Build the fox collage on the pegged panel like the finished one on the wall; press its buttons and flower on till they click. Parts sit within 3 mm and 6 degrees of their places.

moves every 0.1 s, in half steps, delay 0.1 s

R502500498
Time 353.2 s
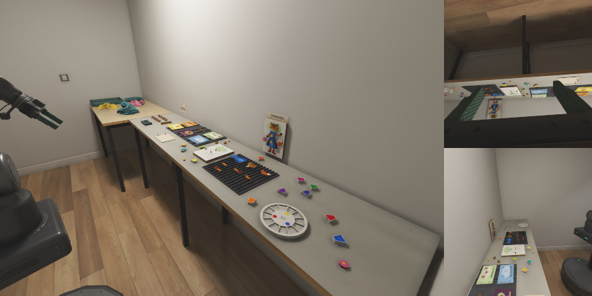C524 R317567470559576527451508587110e320468392

B502499500
B508495500
B517490500
B526485500
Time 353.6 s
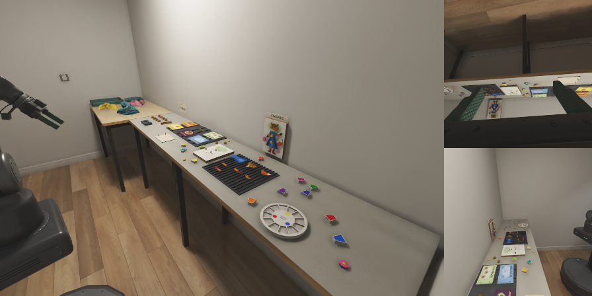C524 R319567471560576527451508587110e321468392

B533481501
B539477501
B545474501
B550471501
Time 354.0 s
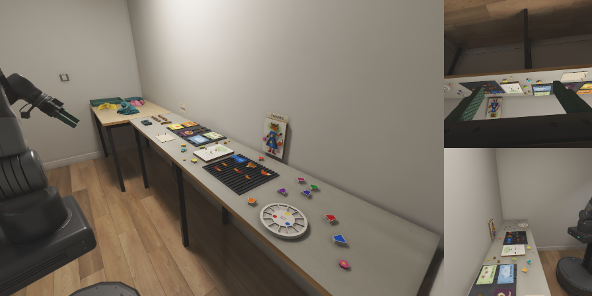C524 R337567475559576527451508587110e337468396

B554469501
B557467500
B558466501
B558467501
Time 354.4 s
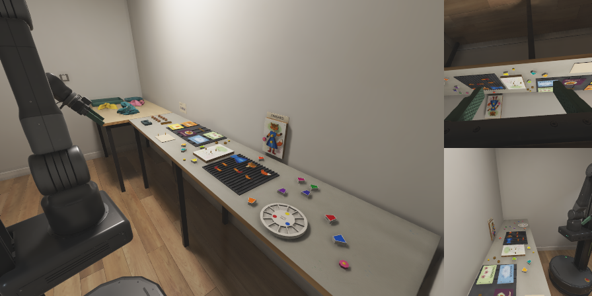C524 R364567483559576527451508587110e363468403

B557467501
B555468501
B551470501
B546473500
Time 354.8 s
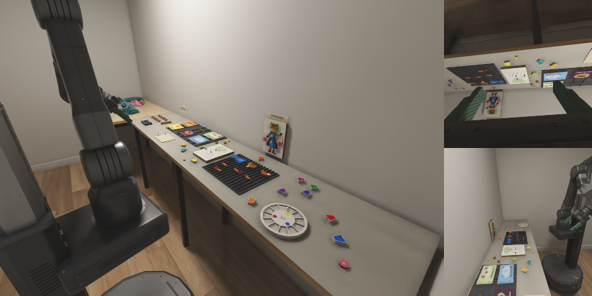C524 R391567490559576527450508586110e391468411

B541476500
B535480501
B528484501
R498498498 B520489500
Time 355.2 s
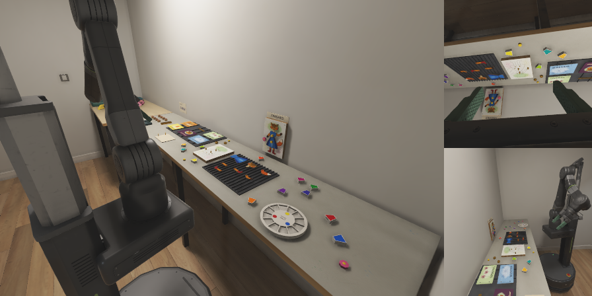C524 R411567496559576527450508586110e412468416

B511494500
hold
hold
hold
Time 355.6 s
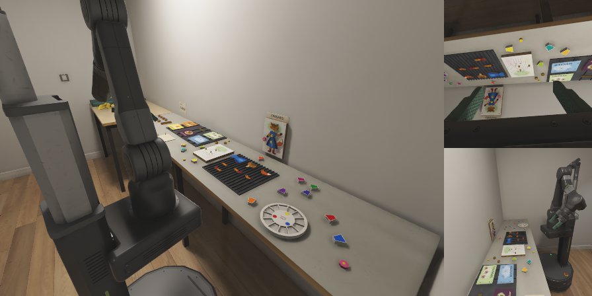C524 R415567497559576527450508586110e419468418

hold
hold
R502500498
R502506498e500508500
